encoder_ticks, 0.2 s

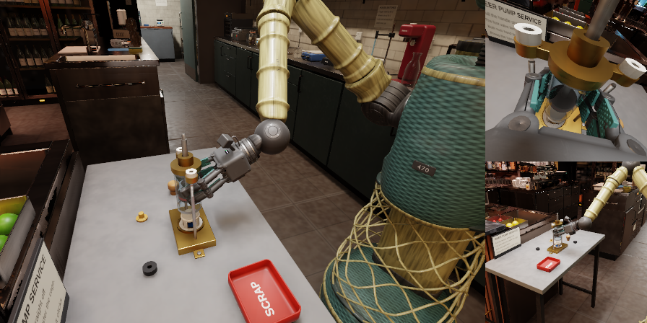R joints 142 29 23 122 -147 -56 -50, 822 -260 136, 88 -23 -43, -25 -97 0, 57. Torso joints 481. Base. Camera 1037 231 496, -53 -70 -48, -81 59 3
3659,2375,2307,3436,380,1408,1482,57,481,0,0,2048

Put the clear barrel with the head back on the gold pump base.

3655,2376,2307,3438,374,1403,1487,47,481,0,0,2048
